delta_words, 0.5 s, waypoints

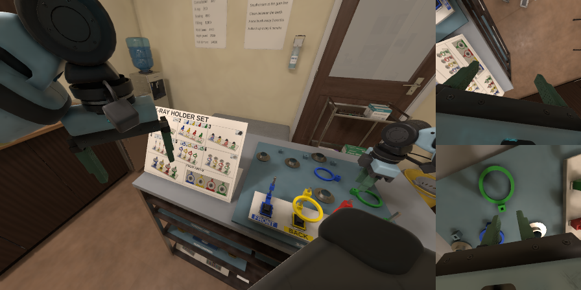R 512 417 338, -1 100 -2, -48 -2 -88, 32. L -154 197 206, 0 100 0, -89 0 -45, 110. Base. Camera 1358, 0 59 81, 100 0 0

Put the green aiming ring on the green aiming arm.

R right 12 down 19 away 9 tipaway 0 L right 0 B500500500
